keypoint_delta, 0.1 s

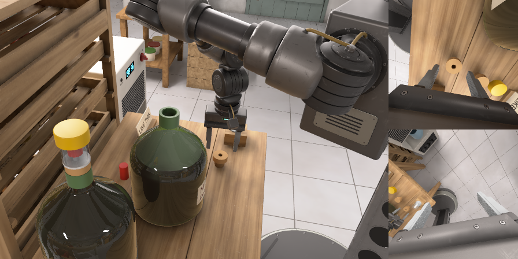R 264 331 1293, 0 100 0, 62 0 79, 110. L 113 640 825, 0 100 0, -99 0 12, 66. Base. Camera 715, 3 58 81, 100 -5 0

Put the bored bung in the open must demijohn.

R500500500 L499519499500500500500500501 B500500500
